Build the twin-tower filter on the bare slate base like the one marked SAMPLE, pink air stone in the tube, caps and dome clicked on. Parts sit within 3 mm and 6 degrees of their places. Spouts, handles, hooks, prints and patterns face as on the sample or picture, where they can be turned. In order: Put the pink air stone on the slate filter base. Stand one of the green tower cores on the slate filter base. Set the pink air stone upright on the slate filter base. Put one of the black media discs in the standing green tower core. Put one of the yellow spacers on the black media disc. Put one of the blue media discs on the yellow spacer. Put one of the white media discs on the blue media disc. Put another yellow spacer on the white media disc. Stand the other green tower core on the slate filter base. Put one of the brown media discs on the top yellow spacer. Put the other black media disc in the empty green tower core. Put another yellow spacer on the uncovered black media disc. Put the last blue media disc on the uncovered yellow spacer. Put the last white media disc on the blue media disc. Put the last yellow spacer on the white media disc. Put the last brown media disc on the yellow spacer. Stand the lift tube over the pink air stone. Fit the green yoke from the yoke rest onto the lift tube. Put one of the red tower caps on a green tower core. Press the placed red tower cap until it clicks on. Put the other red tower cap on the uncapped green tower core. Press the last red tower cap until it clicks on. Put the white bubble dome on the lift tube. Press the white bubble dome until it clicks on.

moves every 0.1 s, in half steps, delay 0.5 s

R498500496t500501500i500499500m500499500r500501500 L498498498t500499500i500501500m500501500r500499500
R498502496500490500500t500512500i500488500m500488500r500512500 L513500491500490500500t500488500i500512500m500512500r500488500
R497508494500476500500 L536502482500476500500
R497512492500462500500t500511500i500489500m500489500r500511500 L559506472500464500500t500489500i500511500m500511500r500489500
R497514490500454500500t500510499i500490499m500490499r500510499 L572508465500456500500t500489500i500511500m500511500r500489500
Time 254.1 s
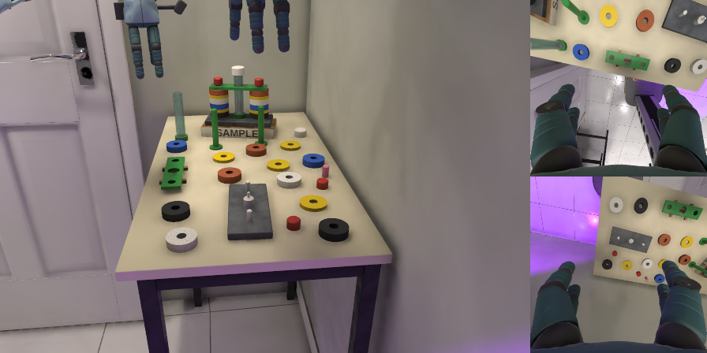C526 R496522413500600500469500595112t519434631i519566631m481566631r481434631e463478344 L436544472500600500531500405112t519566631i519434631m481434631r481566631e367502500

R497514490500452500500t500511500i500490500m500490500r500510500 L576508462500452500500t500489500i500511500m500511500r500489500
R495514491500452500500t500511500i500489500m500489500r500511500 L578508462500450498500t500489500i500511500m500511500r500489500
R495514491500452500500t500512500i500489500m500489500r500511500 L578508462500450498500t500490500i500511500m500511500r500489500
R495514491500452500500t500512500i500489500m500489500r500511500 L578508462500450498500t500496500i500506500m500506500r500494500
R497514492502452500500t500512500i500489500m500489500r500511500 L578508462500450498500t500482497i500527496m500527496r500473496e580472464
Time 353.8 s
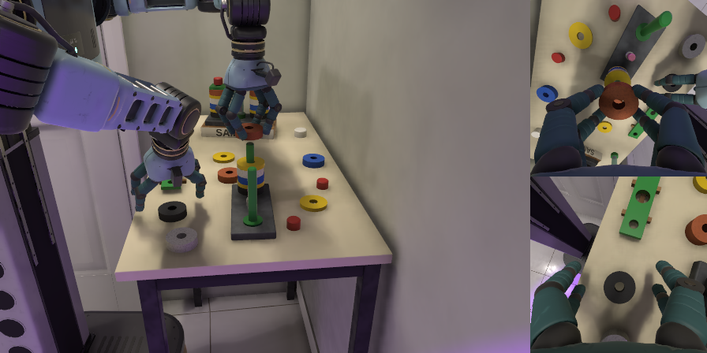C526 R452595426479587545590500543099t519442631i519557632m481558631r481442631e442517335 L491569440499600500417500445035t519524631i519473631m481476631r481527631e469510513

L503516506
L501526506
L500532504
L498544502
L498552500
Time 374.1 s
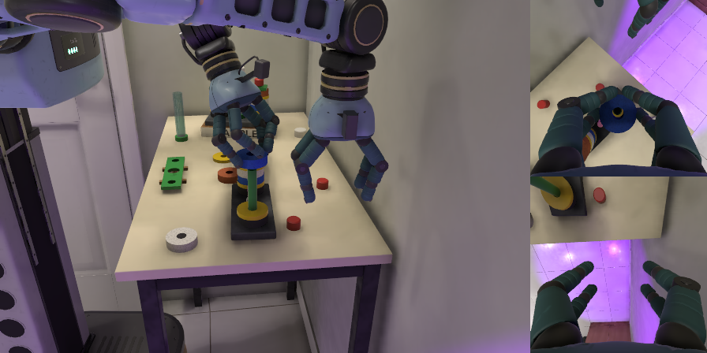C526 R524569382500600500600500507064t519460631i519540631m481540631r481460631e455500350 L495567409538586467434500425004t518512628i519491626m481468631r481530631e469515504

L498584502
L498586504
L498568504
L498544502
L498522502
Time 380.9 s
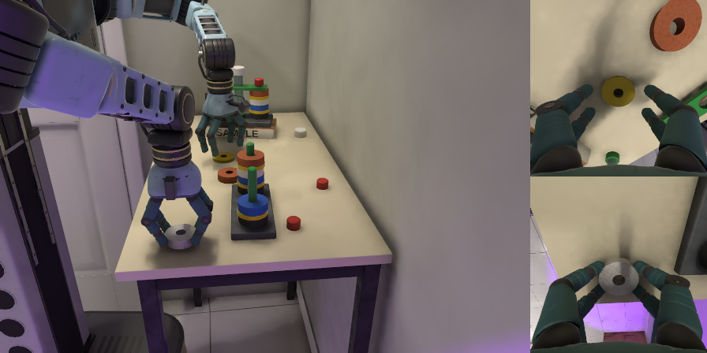C526 R462598400500600500600500506038t519473631i519527632m481526632r481473632e439511333 L472597492500600500434500425067t518542631i519458631m481458631r481542631e444521560

R587420535
R600438541
R608460544
R604482543e563484565
R581512535
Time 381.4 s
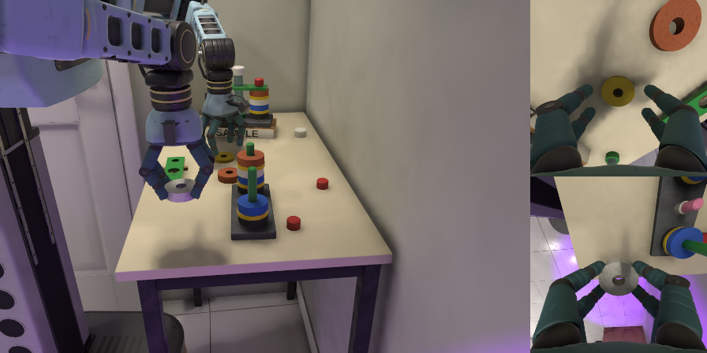C526 R467574401500600500600500506035t519475631i519526631m481525631r481474631e438502334 L472597492500600500434500425067t518542631i519458631m481458631r481542631e444521560

R550532521
R523534509
hold
hold
hold
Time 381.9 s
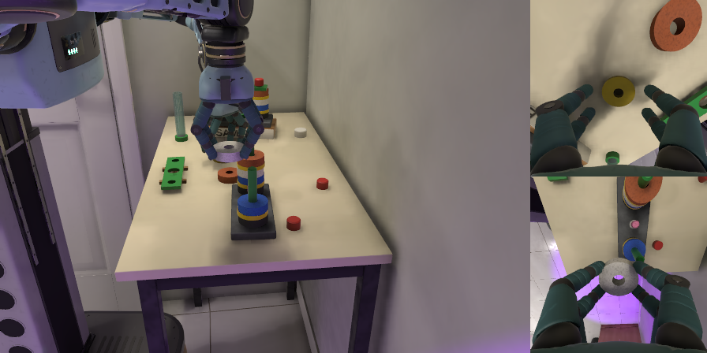C526 R488564410499600499600501506035t519475631i519526631m481525631r481474631e451497346 L472597492500600500434500425067t518542631i519458631m481458631r481542631e444521560

hold
R498508500
R498516498
R496526498
R496532498
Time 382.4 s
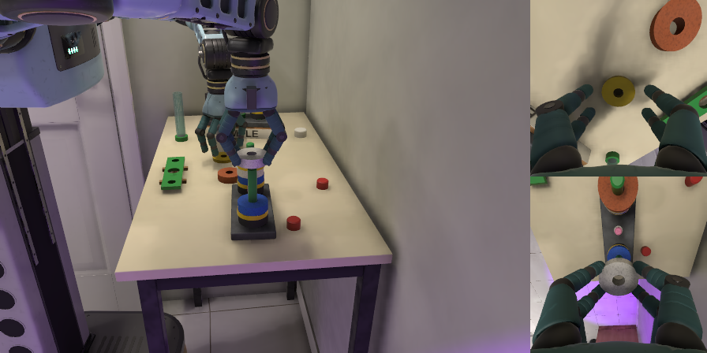C526 R493569412500600500600500506035t519475631i519526631m481525631r481474631e453499348 L472597492500600500434500425067t518542631i519458631m481458631r481542631e444521560

R496544500
R498554500
R498564500
R498564500
R498552500
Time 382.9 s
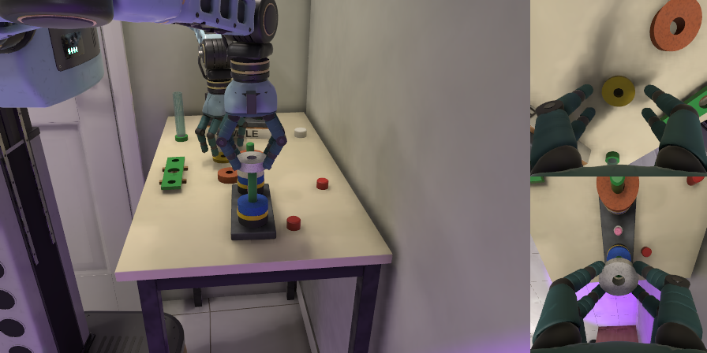C526 R493572412500600500600500506035t519475631i519526631m481525631r481474631e454500348 L472597492500600500434500425067t518542631i519458631m481458631r481542631e444521560

R498536500
R498518500
R498508500
hold
hold
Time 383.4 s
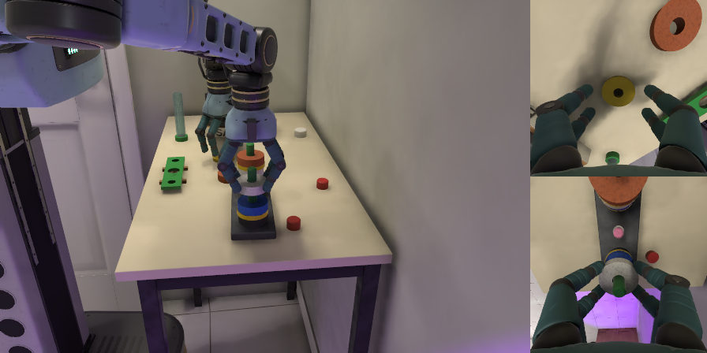C526 R493584412500600499600500506035t519475631i519526631m481525631r481474631e456506350 L472597492500600500434500425067t518542631i519458631m481458631r481542631e444521560

L500522500t500496500i500505500m500505500r500495500
L500542500
L500544500t500500499i500501500m500501500r500499500
L498530500t500496500i500507500m500507500r500493500
Lt500499500i500501500m500501500r500499500
